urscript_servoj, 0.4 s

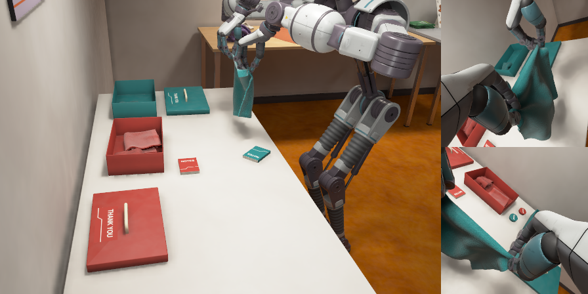R joints 102 50 -64 135 66 -103 76, 558 -126 312, -14 -1 -99, 99 -1 -14, 0, tips 22 50 151, 31 69 155, 6 63 152. L joints 117 60 -83 131 82 -61 25, 566 94 311, 1 -1 -100, -63 77 -2, 2, tips 21 -51 151, 30 -72 153, 7 -75 154. Torso joints 465. Base. Camera 1205 1530 789, -30 -83 -47, -94 33 2
servoj([1.7865, 0.8744, -1.1127, 2.3491, 1.1600, -1.7965, 1.3310]) # right
rq_move(255) # right
set_thumb([0.022, 0.050, 0.151]) # right
set_index([0.031, 0.069, 0.155]) # right
set_middle([0.006, 0.063, 0.152]) # right
servoj([2.0373, 1.0420, -1.4498, 2.2924, 1.4228, -1.0587, 0.4294]) # left
rq_move(250) # left
set_thumb([0.021, -0.051, 0.151]) # left
set_index([0.030, -0.072, 0.153]) # left
set_middle([0.007, -0.075, 0.154]) # left
set_torso([0.465])
set_base([0.000, 0.000, 0.0000])

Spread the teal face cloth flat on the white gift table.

servoj([1.7842, 0.8802, -1.1112, 2.3503, 1.1602, -1.7931, 1.3281]) # right
set_thumb([0.023, 0.061, 0.148]) # right
set_index([0.030, 0.056, 0.150]) # right
set_middle([0.006, 0.064, 0.152]) # right
servoj([2.0382, 1.0399, -1.4511, 2.2920, 1.4184, -1.0636, 0.4354]) # left
rq_move(255) # left
set_thumb([0.023, -0.059, 0.147]) # left
set_index([0.029, -0.065, 0.151]) # left
set_middle([0.006, -0.069, 0.152]) # left
set_base([0.000, 0.000, 0.0003])
